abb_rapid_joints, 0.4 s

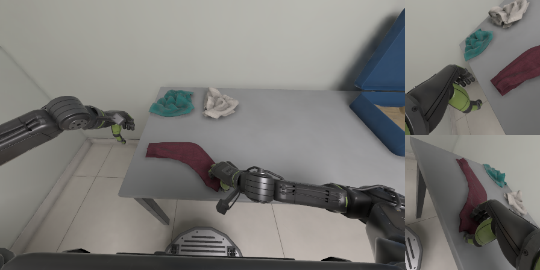R joints 41 44 -79 135 17 -69 53, 326 -51 778, 5 6 -100, 80 60 8, 44, tips 15 17 125, 21 76 126, 4 76 125, -13 77 122, -27 79 110. L joints 61 74 -63 121 57 -66 45, 459 302 899, 0 0 -100, -100 9 0, 51, tips 15 -14 124, 21 -80 125, 4 -80 125, -13 -80 122, -28 -83 110. Torso joints 367. Base. Head 1 50. Camera 98 3 1332, 64 2 -77, 3 -100 0
T_ROB_R: MoveAbsJ [40.8,44.4,-78.8,135.4,17.0,-68.6,52.8], vmax, fine, tool0;
T_ROB_R: g_MoveTo 44.0;
T_ROB_R: Set_thumb [14.7,17.2,124.7];
T_ROB_R: Set_index [21.1,76.0,125.6];
T_ROB_R: Set_middle [3.6,76.3,125.4];
T_ROB_R: Set_ring [-13.0,77.1,121.7];
T_ROB_R: Set_little [-27.2,79.0,109.6];
T_ROB_L: MoveAbsJ [60.5,73.9,-62.6,121.3,57.4,-65.6,45.0], vmax, fine, tool0;
T_ROB_L: g_MoveTo 51.4;
T_ROB_L: Set_thumb [15.2,-13.9,124.2];
T_ROB_L: Set_index [20.9,-80.0,125.2];
T_ROB_L: Set_middle [3.7,-80.5,125.4];
T_ROB_L: Set_ring [-12.7,-80.5,121.8];
T_ROB_L: Set_little [-27.7,-83.3,109.6];
Set_torso [367.4];
Set_base [0.0,0.0,0.0];
Set_head [1.5,49.9];

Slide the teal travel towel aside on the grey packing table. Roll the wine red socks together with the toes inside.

T_ROB_R: MoveAbsJ [40.4,44.5,-79.0,134.9,16.5,-68.0,52.8], vmax, fine, tool0;
T_ROB_R: g_MoveTo 43.8;
T_ROB_R: Set_thumb [14.6,17.5,124.7];
T_ROB_R: Set_index [21.1,76.3,125.6];
T_ROB_R: Set_middle [4.6,76.2,125.4];
T_ROB_R: Set_ring [-13.0,76.9,121.7];
T_ROB_R: Set_little [-27.0,78.8,109.6];
T_ROB_L: g_MoveTo 51.6;
T_ROB_L: Set_thumb [15.4,-14.1,124.2];
T_ROB_L: Set_index [20.8,-79.3,125.2];
T_ROB_L: Set_middle [3.7,-80.4,125.4];
T_ROB_L: Set_ring [-12.7,-80.0,121.9];
T_ROB_L: Set_little [-27.6,-83.3,109.6];
Set_base [-0.1,0.0,0.0];
